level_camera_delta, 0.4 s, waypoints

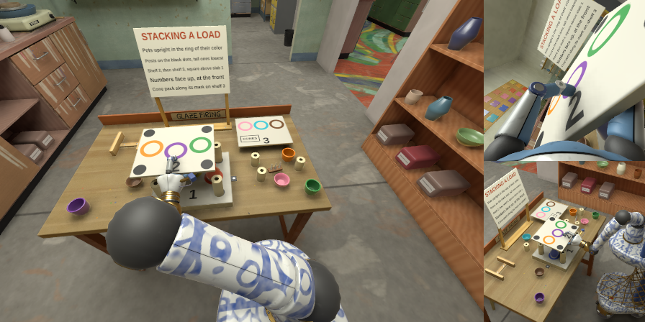R -246 501 469, -9 -22 97, -3 98 22, 73, tips 0 11 130, 49 34 148, -51 34 146. Base. Head -6 49. Camera 738, 0 75 66, 100 0 0

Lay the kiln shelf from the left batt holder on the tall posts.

R500499500501500500496t500519469i497480501m505480501 B491471500
